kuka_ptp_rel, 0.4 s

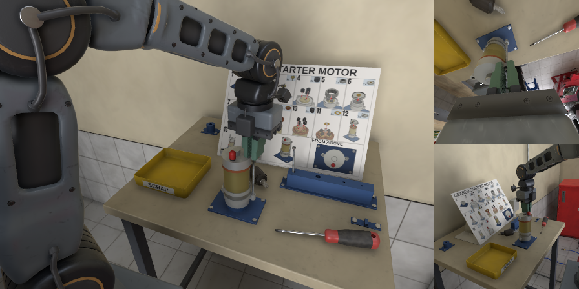R joints 28 6 107 0 66 167, 406 -186 168, -1 0 -100, -26 -97 0, 8. Torso joints 408. Base. Camera -63 -289 471, 80 32 -51, 34 -94 -6

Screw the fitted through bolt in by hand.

PTP_REL {A1 -0.04, A2 0.03, A3 -0.04, A4 -0.09, A5 0.06, A6 0.20}
GRIP(22.7)
